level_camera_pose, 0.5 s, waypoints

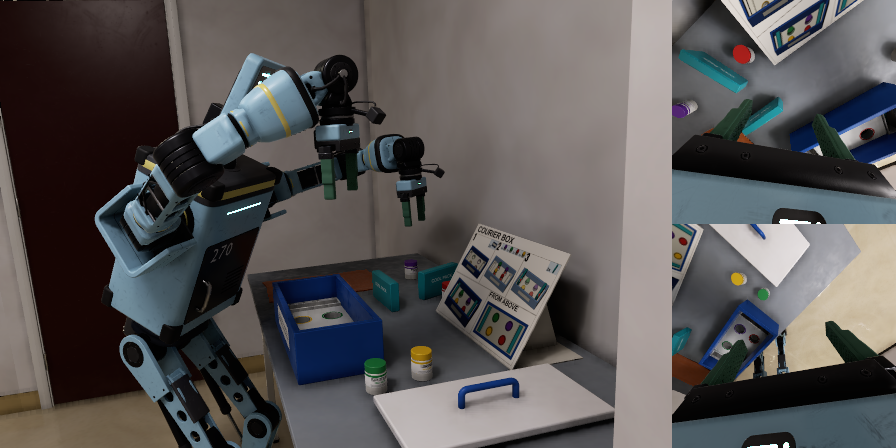R 4 122 991, 0 100 0, -37 0 -93, 110. L 217 293 1519, 5 100 -4, -54 -1 -84, 85. Base. Camera 591, -1 19 98, 100 6 0
R501531498500600500463500407110 L554573630505600496446499416085 B500500500

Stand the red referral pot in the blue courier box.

L579612645510599490430500428080
